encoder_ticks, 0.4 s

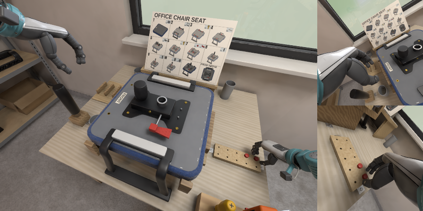R joints 56 93 -108 108 -21 -16 109, 320 -479 45, 0 1 -100, 100 0 0, 27, tips 15 26 124, 23 68 125, 7 68 125. L joints 128 50 -111 97 106 -53 26, 552 189 419, -9 -20 -98, -92 39 0, 41, tips 15 -19 124, 23 -74 125, 6 -75 126. Torso joints 293. Base. Camera 152 -11 646, 66 -9 -75, -14 -99 0
2691,3103,825,3281,1813,1863,3289,27,15,26,124,23,68,125,7,68,125,3508,2618,791,3150,3256,1447,2340,41,15,-19,124,23,-74,125,6,-75,126,293,0,0,2048

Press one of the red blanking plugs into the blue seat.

2689,3087,812,3265,1766,1857,3338,26,15,26,124,23,68,125,6,67,125,3508,2618,791,3150,3256,1447,2341,41,15,-19,124,23,-74,125,6,-75,126,293,0,0,2048
